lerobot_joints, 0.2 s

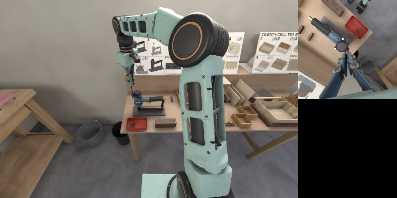R joints -5 32 35 71 -18 83 -18, 521 246 1104, 0 -1 -100, -83 55 -1, 3. Torso joints 332. Base. Camera 2 136 1472, 72 1 -70, 2 -100 0
{"j1.pos": -5.4, "j2.pos": 31.8, "j3.pos": 34.9, "j4.pos": 71.1, "j5.pos": -18.2, "j6.pos": 82.9, "j7.pos": -17.8, "grip.pos": 2, "t1.pos": 331.9, "forward.pos": 0.0, "left.pos": 0.0, "turn_left.pos": 0.0}

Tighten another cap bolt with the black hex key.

{"j1.pos": -8.8, "j2.pos": 30.9, "j3.pos": 29.4, "j4.pos": 71.1, "j5.pos": -15.0, "j6.pos": 82.4, "j7.pos": 6.0, "grip.pos": 0, "t1.pos": 331.7, "forward.pos": 0.0, "left.pos": 0.1, "turn_left.pos": 0.0}
